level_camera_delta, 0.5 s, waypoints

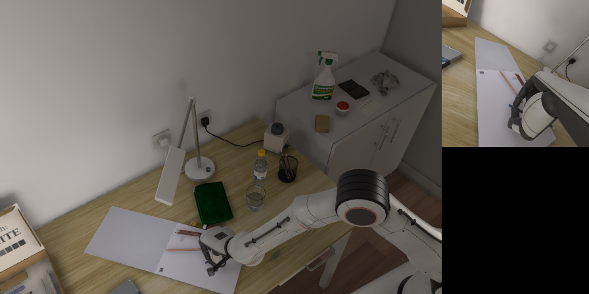R -73 1241 621, -13 99 -4, -54 -3 84, 0, tips 25 55 153, 26 76 156, 9 63 92, -14 60 81, -31 59 74. Camera 1271, -2 73 69, 100 3 0

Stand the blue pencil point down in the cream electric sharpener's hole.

R500477500500500500500t500501500i500499499m500500500r500500500l501500500
